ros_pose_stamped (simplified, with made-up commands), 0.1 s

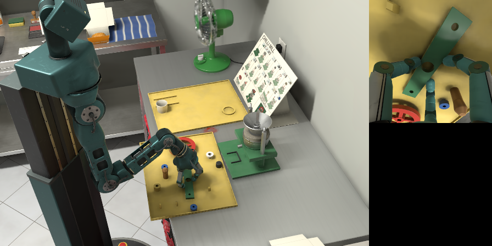R 290 253 20, 0 0 -100, -86 -51 0, 48, tips 0 -29 152, 29 17 151, -29 17 151. Base. Camera 889 -826 1356, -37 67 -64, 89 45 -4
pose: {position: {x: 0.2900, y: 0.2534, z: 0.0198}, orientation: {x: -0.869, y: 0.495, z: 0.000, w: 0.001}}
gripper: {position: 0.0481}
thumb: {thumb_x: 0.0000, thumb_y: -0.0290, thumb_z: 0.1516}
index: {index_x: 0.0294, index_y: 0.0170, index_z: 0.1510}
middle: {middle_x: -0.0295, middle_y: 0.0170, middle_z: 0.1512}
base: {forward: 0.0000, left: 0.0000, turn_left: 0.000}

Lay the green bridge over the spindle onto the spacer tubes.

pose: {position: {x: 0.2908, y: 0.2542, z: 0.0381}, orientation: {x: -0.869, y: 0.495, z: 0.000, w: 0.002}}
gripper: {position: 0.0323}
thumb: {thumb_x: 0.0000, thumb_y: -0.0203, thumb_z: 0.1486}
index: {index_x: 0.0245, index_y: 0.0125, index_z: 0.1500}
middle: {middle_x: -0.0236, middle_y: 0.0121, middle_z: 0.1502}
